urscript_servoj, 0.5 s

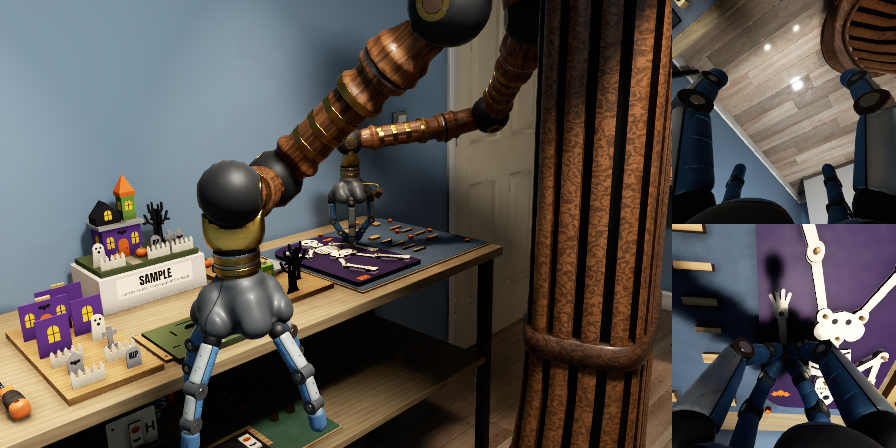R joints 65 59 -102 100 57 -85 8, 619 -328 55, 0 0 -100, 84 54 0, 10, tips 0 -16 178, 15 0 178, 0 14 177, -14 0 178. L joints -2 51 105 127 -50 -102 -35, 217 618 127, 0 0 -100, 0 -100 0, 195, tips 0 110 179, 110 0 179, 0 -110 179, -110 0 179. Torso joints 480. Base. Camera -286 1164 559, 52 -81 -26, -85 -53 -4
servoj([1.1265, 1.0227, -1.7780, 1.7406, 0.9902, -1.4814, 0.1322]) # right
rq_move(242) # right
set_thumb([0.000, -0.016, 0.178]) # right
set_index([0.015, 0.000, 0.178]) # right
set_middle([0.000, 0.014, 0.177]) # right
set_ring([-0.014, 0.000, 0.178]) # right
servoj([-0.0424, 0.8971, 1.8380, 2.2114, -0.8794, -1.7809, -0.6172]) # left
rq_move(0) # left
set_thumb([0.000, 0.110, 0.179]) # left
set_index([0.110, 0.000, 0.179]) # left
set_middle([0.000, -0.110, 0.179]) # left
set_ring([-0.110, 0.000, 0.179]) # left
set_torso([0.480])
set_base([0.000, 0.000, 0.0000])

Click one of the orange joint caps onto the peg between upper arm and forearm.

servoj([1.1261, 1.0157, -1.7833, 1.7292, 0.9818, -1.4713, 0.1265]) # right
rq_move(234) # right
set_thumb([0.000, -0.018, 0.177]) # right
set_index([0.018, 0.000, 0.177]) # right
set_middle([0.000, 0.017, 0.177]) # right
set_ring([-0.017, 0.000, 0.177]) # right
